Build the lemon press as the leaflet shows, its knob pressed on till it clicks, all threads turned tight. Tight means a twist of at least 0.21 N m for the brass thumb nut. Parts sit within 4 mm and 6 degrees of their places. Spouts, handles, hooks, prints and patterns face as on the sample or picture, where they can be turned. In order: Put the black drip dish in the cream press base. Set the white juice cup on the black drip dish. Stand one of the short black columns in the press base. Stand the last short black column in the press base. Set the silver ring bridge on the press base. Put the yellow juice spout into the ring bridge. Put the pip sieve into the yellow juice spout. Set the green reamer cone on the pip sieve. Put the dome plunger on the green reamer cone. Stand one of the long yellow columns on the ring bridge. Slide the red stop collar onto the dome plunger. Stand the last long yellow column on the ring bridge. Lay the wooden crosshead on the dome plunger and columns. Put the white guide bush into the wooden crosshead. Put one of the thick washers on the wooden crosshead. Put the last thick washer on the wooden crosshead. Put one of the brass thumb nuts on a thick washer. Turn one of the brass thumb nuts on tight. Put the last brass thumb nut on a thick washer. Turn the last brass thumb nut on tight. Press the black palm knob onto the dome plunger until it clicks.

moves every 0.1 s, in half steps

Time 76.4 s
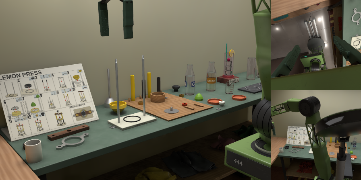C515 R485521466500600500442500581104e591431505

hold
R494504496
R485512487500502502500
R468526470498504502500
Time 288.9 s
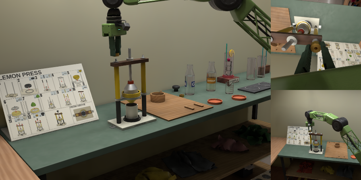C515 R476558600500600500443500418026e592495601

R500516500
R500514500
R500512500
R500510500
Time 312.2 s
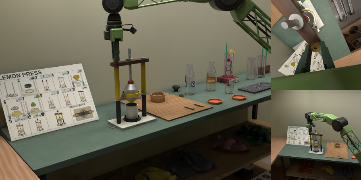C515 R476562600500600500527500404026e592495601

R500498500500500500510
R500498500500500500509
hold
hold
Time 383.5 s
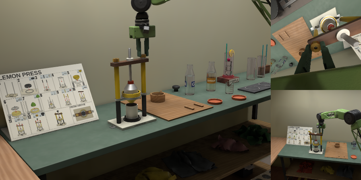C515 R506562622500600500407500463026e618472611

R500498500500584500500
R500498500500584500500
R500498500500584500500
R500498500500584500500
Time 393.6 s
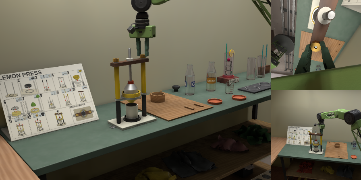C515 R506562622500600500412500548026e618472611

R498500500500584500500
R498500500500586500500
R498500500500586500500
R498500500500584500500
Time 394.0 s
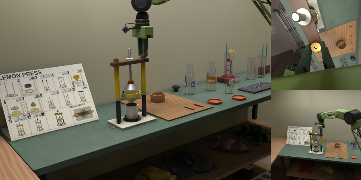C515 R506562622500600500457500590026e618472611

R498500500500584500500
R498500500500586500500
R498500500500586500500
R498500500500586500500
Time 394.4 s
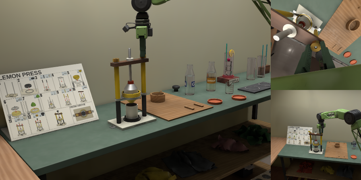C515 R506562622500600500519500598026e618472611

R498500500500584500500
R498500500500584500500
R498498500498586500500
R498498500498586500500
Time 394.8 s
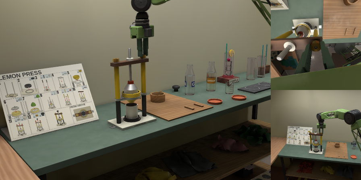C515 R506562622500600500573500568026e618472611

R498498500500584500500
R498498500500584500500
R498498500500586500500
R498498502500586500500
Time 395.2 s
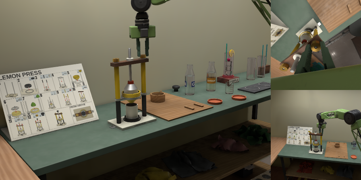C515 R506562622500600500599500513026e618472611

R498498502500582500500
R498498500500556500500
hold
hold
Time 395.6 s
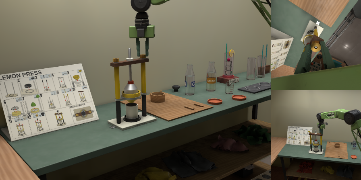C515 R506562622501600500599499483027e618472611

R498498500500506502500
hold
hold
R498498500500502500510
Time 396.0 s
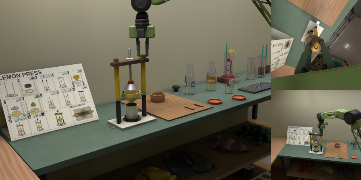C515 R506562622500600500598500482028e618472611

R498498500500502500508
R500500500
hold
hold
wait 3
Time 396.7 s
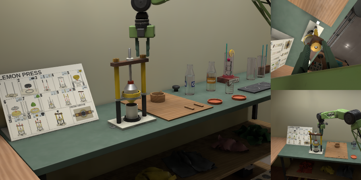C515 R506562622500600500598500481035e618472611

R500504500
hold
hold
hold
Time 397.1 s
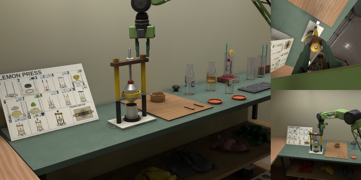C515 R506562622500600500598500481035e618472611

R500486500
R500470502
R505454510502502500500
R509452523502502500530
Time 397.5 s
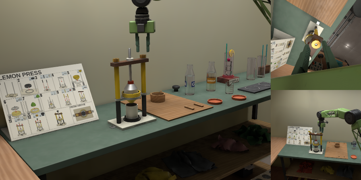C515 R506555623500600500598500480035e619471611

R517472547502504500500
R525502572504504498500
R532530588504504498500
R534544590504504498500
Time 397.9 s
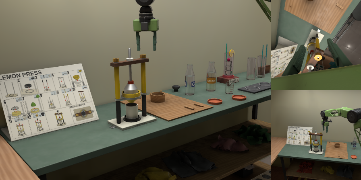C515 R512557638501600503597500478065e623469617

R534556590504504498500
R532562588506504498500
R532564586506504498500
R532562586504504498500
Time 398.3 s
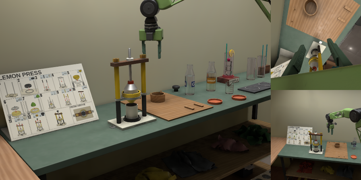C515 R519570657502600506597500475065e624469625

R530564586504506498500
R530564586506506500500
R532564586506504500500
R532564586504504498500
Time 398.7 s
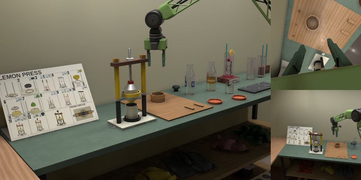C515 R526584676502600509596500471065e623472634

R530564586504504498500
R533564584506504498500
R534562586506504498500
R532566586504504498500
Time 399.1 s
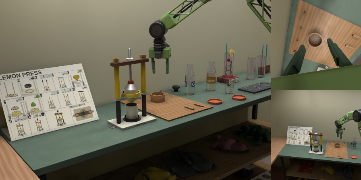C515 R532598694504599512595500469065e621476644

R530564586504504498500
R531562584504506498500
R531562582506504498500
R529556576504504498500
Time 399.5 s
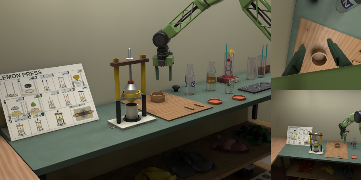C515 R539611712506599515594500465065e619482655

R522540556
R512526535502502500500
R505510514
R500502504502500500500
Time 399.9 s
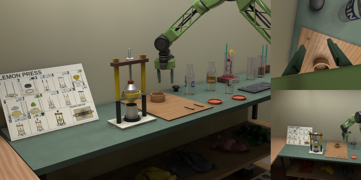C515 R541616719506599516593500464065e618485661

R500500500
hold
B500500499
B500500489
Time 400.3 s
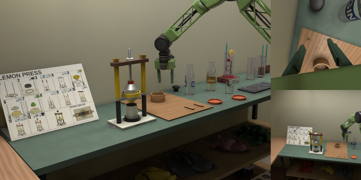C515 R541616719506598516593500464065e618485661

B500500472
B499500458
B499500455
B500500465
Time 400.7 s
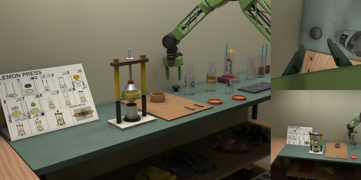C515 R557616741508599515588500453065e625485673

B501500483
hold
hold
hold
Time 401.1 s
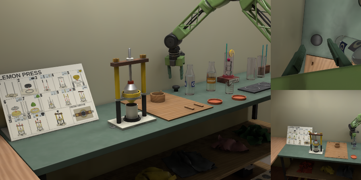C515 R559616743508598515588500452065e627485676

hold
R500512502
R502526502
R502546502
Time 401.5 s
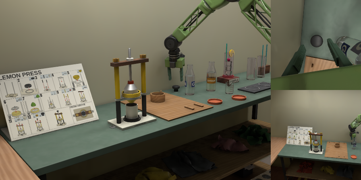C515 R559619744508598515588500452065e626486677

R502558502
R502562502
R502556500
R500536500
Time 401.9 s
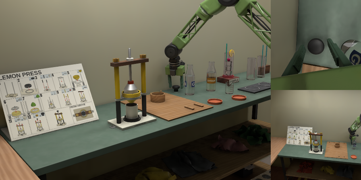C515 R559631744508598515588500452065e622492680

R498524500
hold
hold
hold
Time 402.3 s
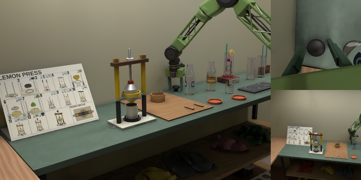C515 R559633744508598515588500452065e621493681

hold
R500502500500500500470
hold
hold
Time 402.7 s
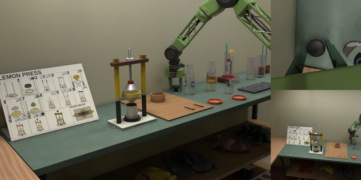C515 R559634744508598515588500452048e621493681

hold
hold
hold
R500496500
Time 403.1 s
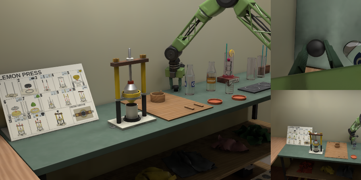C515 R559634744508598515588500452045e621493681

R500484500
R500468498
R495442490500496500500
R487420477500490500500
